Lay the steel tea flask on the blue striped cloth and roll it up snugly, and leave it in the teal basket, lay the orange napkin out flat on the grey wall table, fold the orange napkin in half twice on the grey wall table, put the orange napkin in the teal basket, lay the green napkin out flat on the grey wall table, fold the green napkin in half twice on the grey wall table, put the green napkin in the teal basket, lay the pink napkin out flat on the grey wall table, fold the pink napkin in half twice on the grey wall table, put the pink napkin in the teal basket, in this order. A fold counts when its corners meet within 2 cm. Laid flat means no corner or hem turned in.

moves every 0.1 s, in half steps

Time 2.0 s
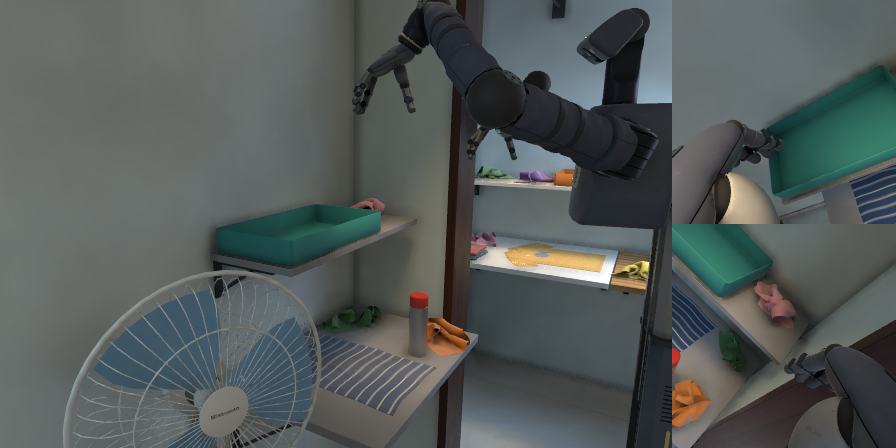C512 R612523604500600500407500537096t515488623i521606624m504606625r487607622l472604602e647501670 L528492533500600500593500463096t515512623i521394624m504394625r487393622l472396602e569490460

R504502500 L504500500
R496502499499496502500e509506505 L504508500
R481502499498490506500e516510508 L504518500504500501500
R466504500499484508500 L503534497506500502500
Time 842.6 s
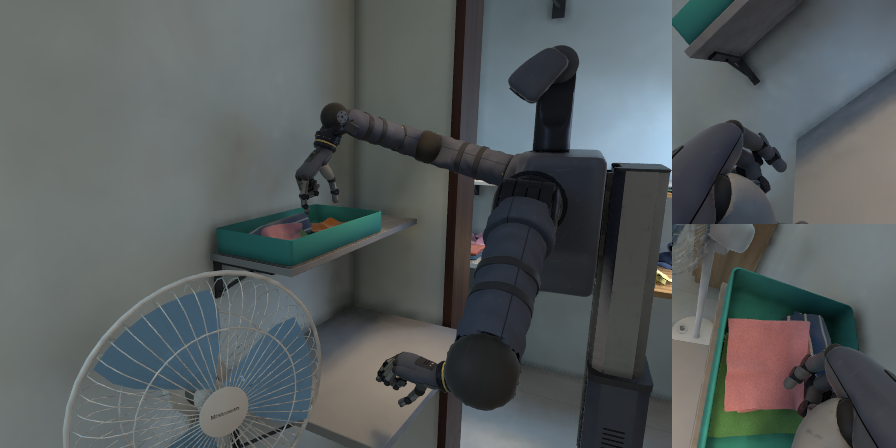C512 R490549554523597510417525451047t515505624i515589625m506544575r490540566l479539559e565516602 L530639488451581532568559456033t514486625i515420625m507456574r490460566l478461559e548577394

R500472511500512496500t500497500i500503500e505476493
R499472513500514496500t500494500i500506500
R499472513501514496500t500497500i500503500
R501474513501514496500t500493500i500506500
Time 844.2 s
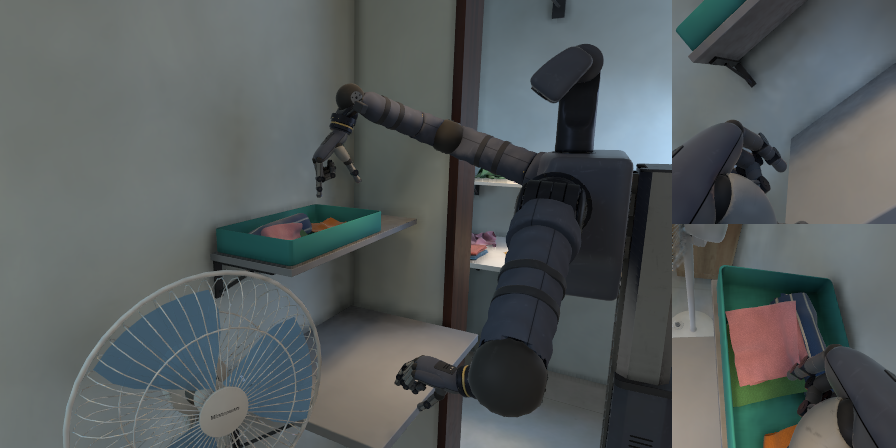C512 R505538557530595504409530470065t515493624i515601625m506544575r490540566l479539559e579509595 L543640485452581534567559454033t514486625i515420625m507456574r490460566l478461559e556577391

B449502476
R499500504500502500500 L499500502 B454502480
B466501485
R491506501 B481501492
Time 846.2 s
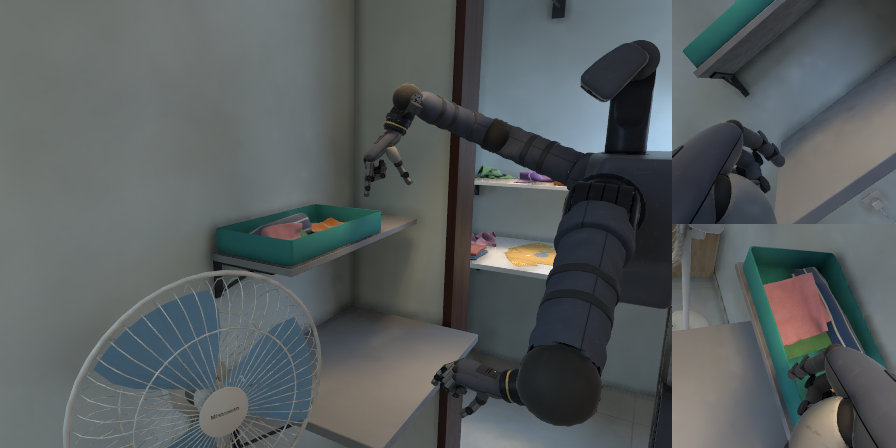C512 R533539554524597500404524485067t515491624i515602625m506544575r490540566l479539559e610509595 L560639480454581536564559450045t515494625i515412625m507456574r490460566l478461559e568577385

R532504495500512506500 L505496498t500509500i500491500
R532504495500512506500i501502500 L505496498t500504500i500496500
R532504495500514506500 L505496498t500509500i500491500
R532504495500514506500 L505496498t500505500i500495500
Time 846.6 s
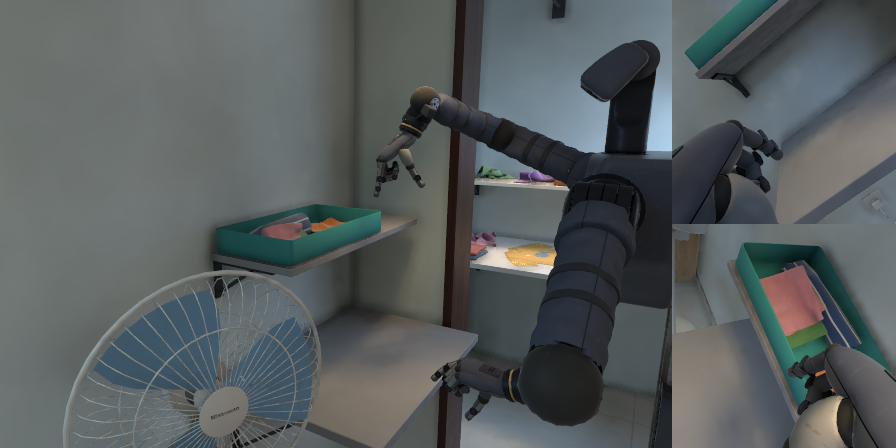C512 R540540553519598497402519495069t515489623i516603625m506544575r490540566l479539559e617509601 L561638480454581536564559450059t515503625i515402626m507456574r490460566l478461559e568577384

R534504496500512506500t501499500i500501500e530490518 L505496498t500509499i500492499
R532502495500512506500i500503499 L503496497t500505499
R525502497500510504500 L503496497t500506498i500495498
R518502498501506503500t500499500
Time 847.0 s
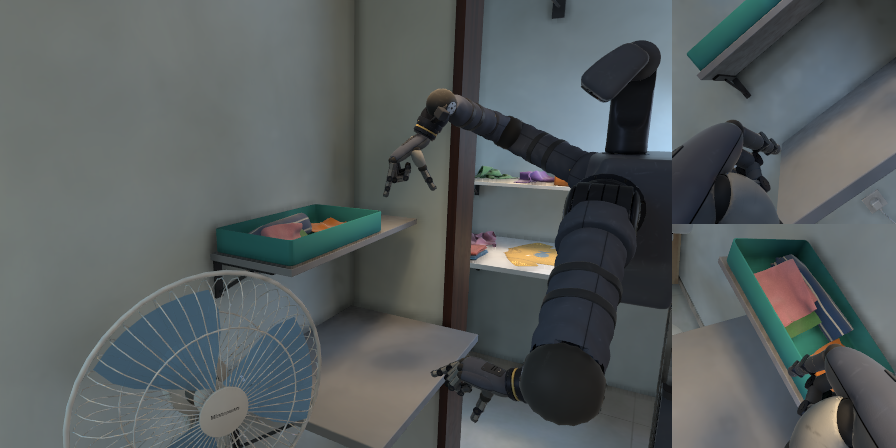C512 R546541552514599496401514503071t516488623i516605624m506544575r490540566l479539559e623507605 L562637479454581536564559450069t515510623i515397625m507456574r490460566l478461559e568576384

R509502499 L501500498
R503500499
L500500500
hold
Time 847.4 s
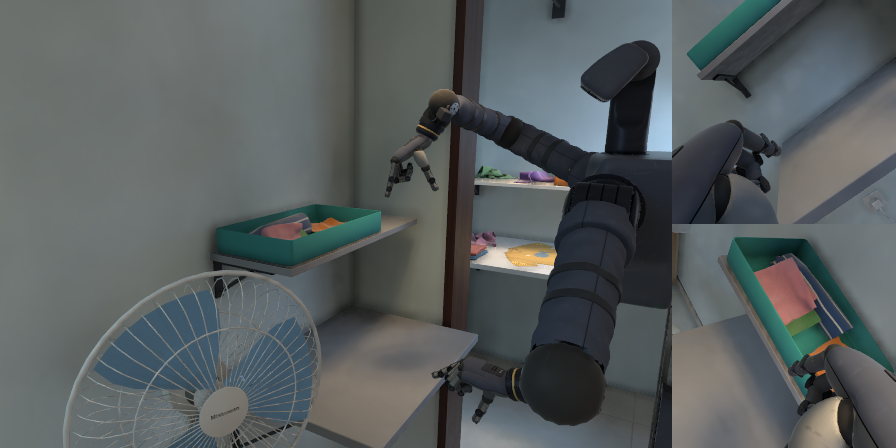C512 R547541552514599496401514504072t515488623i516606624m506544575r490540566l479539559e624507605 L562637479454581536564559450070t515512623i515399625m507456574r490460566l478461559e568576384

hold
hold
hold
hold
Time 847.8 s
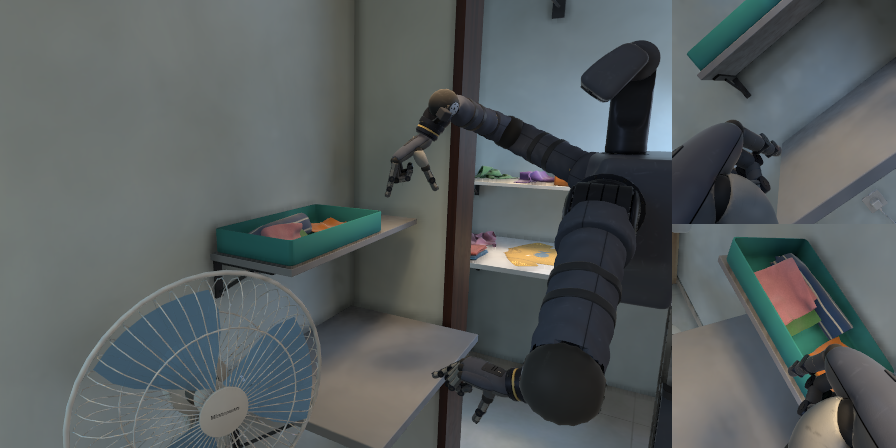C512 R547541552514599496401514504072t515488623i516606624m506544575r490540566l479539559e623507605 L562637479454581536564559450070t515512623i515399625m507456574r490460566l478461559e568576384

hold
hold
hold
hold
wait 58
done
